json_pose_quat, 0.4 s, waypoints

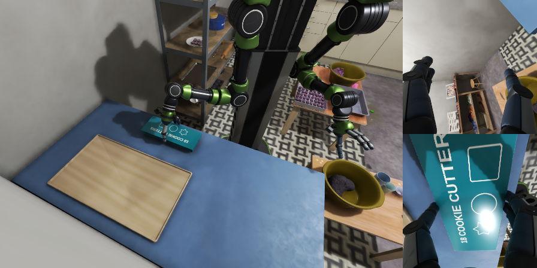R 209 -553 841, 1 0 -100, -90 43 -1, 115, tips 0 -66 146, 12 66 147, -12 66 147. L 422 273 941, 94 14 -32, -31 -5 -95, 126, tips 0 75 145, 12 -74 147, -12 -74 147. Base. Camera 869 -416 1612, -64 3 -77, 2 100 1
{"right": {"position": [0.209, -0.553, 0.841], "rotation": [0.005, -0.536, 0.844, -0.002], "gripper": 0.115, "thumb": [0.000, -0.066, 0.146], "index": [0.012, 0.066, 0.147], "middle": [-0.012, 0.066, 0.147]}, "left": {"position": [0.422, 0.273, 0.941], "rotation": [0.443, -0.615, 0.530, -0.381], "gripper": 0.126, "thumb": [0.000, 0.075, 0.145], "index": [0.012, -0.074, 0.147], "middle": [-0.012, -0.074, 0.147]}, "base": [0.000, 0.000, 0.000]}

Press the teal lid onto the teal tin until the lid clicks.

{"right": {"position": [0.209, -0.553, 0.837], "gripper": 0.100, "thumb": [0.000, -0.038, 0.149], "index": [0.012, 0.044, 0.151], "middle": [-0.012, 0.044, 0.150]}, "left": {"position": [0.421, 0.273, 0.941]}}
